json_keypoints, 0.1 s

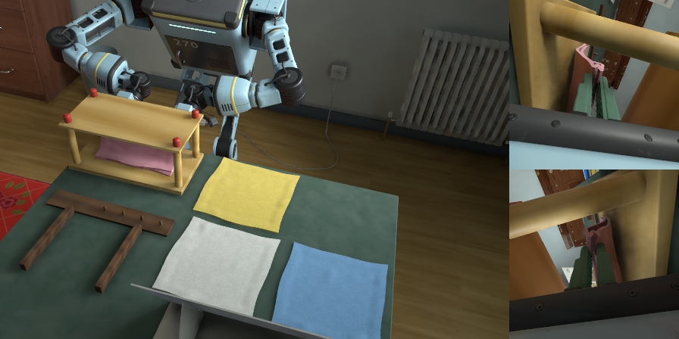R 626 -103 67, 97 -1 -24, -24 1 -97, 8. L 629 96 68, 97 -2 -24, 24 0 97, 8. Base. Camera 1726 567 981, -75 -15 -65, -25 97 7
{"right": {"points": [509.7, -101.6, 96.2, 629.5, -103.3, 80.9, 622.8, -103.1, 53.6]}, "left": {"points": [513.1, 98.4, 96.9, 632.9, 96.1, 81.1, 626.0, 96.2, 54.0]}, "base": [0.0, 0.0, 0.000]}

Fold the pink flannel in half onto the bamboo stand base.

{"right": {"points": [506.0, -102.1, 97.5, 624.8, -103.8, 75.7, 617.1, -103.6, 50.1]}, "left": {"points": [509.4, 97.7, 98.5, 628.0, 95.5, 75.9, 620.4, 95.7, 50.9]}, "base": [0.0, 0.1, 0.000]}
